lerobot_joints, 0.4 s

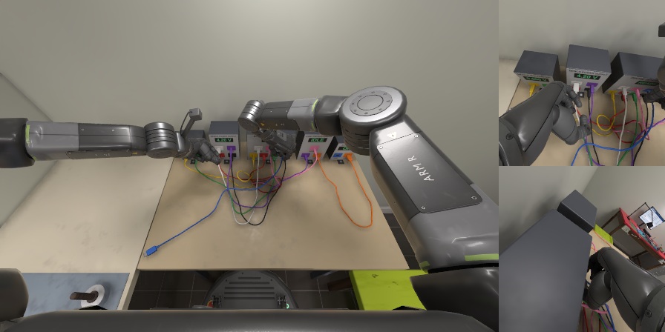R joints 93 3 -119 60 -94 101 -28, 534 -125 867, 1 -6 -100, -9 -99 6, 0, tips 14 39 106, 19 52 110, 7 46 63, -10 43 56, -22 42 51. L joints 100 48 -118 112 -121 36 -62, 480 103 912, -7 -67 -74, -89 -29 34, 8, tips 18 -30 107, 18 -64 108, 7 -43 74, -10 -40 66, -21 -39 59. Torso joints 298. Base. Head 0 50. Camera 84 2 1382, 62 0 -79, 0 -100 0
{"right_j1.pos": 93.2, "right_j2.pos": 2.7, "right_j3.pos": -119.2, "right_j4.pos": 60.4, "right_j5.pos": -94.0, "right_j6.pos": 100.8, "right_j7.pos": -28.2, "right_grip.pos": 0, "right_thumb_x.pos": 13.5, "right_thumb_y.pos": 38.6, "right_thumb_z.pos": 106.5, "right_index_x.pos": 18.8, "right_index_y.pos": 52.1, "right_index_z.pos": 109.5, "right_middle_x.pos": 6.7, "right_middle_y.pos": 45.6, "right_middle_z.pos": 62.9, "right_ring_x.pos": -9.9, "right_ring_y.pos": 43.0, "right_ring_z.pos": 55.9, "right_little_x.pos": -22.1, "right_little_y.pos": 42.0, "right_little_z.pos": 50.8, "left_j1.pos": 100.0, "left_j2.pos": 47.8, "left_j3.pos": -118.2, "left_j4.pos": 112.1, "left_j5.pos": -120.8, "left_j6.pos": 36.5, "left_j7.pos": -61.6, "left_grip.pos": 8, "left_thumb_x.pos": 17.8, "left_thumb_y.pos": -30.3, "left_thumb_z.pos": 106.5, "left_index_x.pos": 17.6, "left_index_y.pos": -63.7, "left_index_z.pos": 107.9, "left_middle_x.pos": 6.6, "left_middle_y.pos": -43.0, "left_middle_z.pos": 73.8, "left_ring_x.pos": -9.8, "left_ring_y.pos": -39.8, "left_ring_z.pos": 66.1, "left_little_x.pos": -21.1, "left_little_y.pos": -39.3, "left_little_z.pos": 59.2, "t1.pos": 298.3, "forward.pos": 0.0, "left.pos": 0.0, "turn_left.pos": 0.0, "pan.pos": 0.1, "tilt.pos": 50.0}

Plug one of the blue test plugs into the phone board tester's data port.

{"right_j1.pos": 93.7, "right_j2.pos": 2.9, "right_j3.pos": -119.8, "right_j4.pos": 61.3, "right_j5.pos": -96.2, "right_j6.pos": 99.0, "right_j7.pos": -25.3, "right_grip.pos": 0, "right_thumb_x.pos": 19.4, "right_thumb_y.pos": 52.3, "right_thumb_z.pos": 98.3, "right_index_x.pos": 22.0, "right_index_y.pos": 37.3, "right_index_z.pos": 98.5, "right_middle_x.pos": 6.7, "right_middle_y.pos": 45.1, "right_middle_z.pos": 62.4, "right_ring_x.pos": -10.1, "right_ring_y.pos": 42.6, "right_ring_z.pos": 56.4, "right_little_x.pos": -21.5, "right_little_y.pos": 42.2, "right_little_z.pos": 51.4, "left_j1.pos": 100.0, "left_j2.pos": 47.6, "left_j3.pos": -118.2, "left_j4.pos": 111.8, "left_j5.pos": -120.6, "left_j6.pos": 36.3, "left_j7.pos": -61.8, "left_grip.pos": 8, "left_thumb_x.pos": 17.4, "left_thumb_y.pos": -29.5, "left_thumb_z.pos": 106.4, "left_index_x.pos": 17.0, "left_index_y.pos": -64.3, "left_index_z.pos": 107.8, "left_middle_x.pos": 6.5, "left_middle_y.pos": -43.1, "left_middle_z.pos": 73.3, "left_ring_x.pos": -9.8, "left_ring_y.pos": -39.8, "left_ring_z.pos": 65.8, "left_little_x.pos": -20.9, "left_little_y.pos": -39.4, "left_little_z.pos": 59.3, "t1.pos": 298.3, "forward.pos": 0.1, "left.pos": 0.0, "turn_left.pos": 0.0, "pan.pos": 0.1, "tilt.pos": 50.0}
